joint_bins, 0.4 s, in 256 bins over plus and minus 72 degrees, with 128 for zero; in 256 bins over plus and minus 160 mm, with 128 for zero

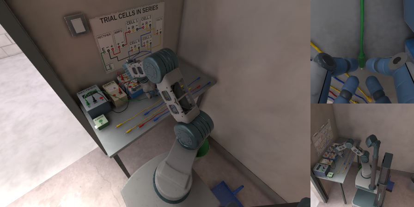R joints 62 -72 38 94 40 49 39, 540 -243 39, -5 -44 -90, 50 -79 36, 23, tips 0 -21 158, 21 0 158, 0 21 157, -21 0 158. Torso joints 527. Base. Head -34 50. Camera 4 120 695, 53 -36 -77, -56 -83 0

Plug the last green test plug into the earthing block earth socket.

128 128 131 128 126 126 130 16 128 134 127 123 128 127 128 123 127 134 128 127 128 128 128 128 128 128
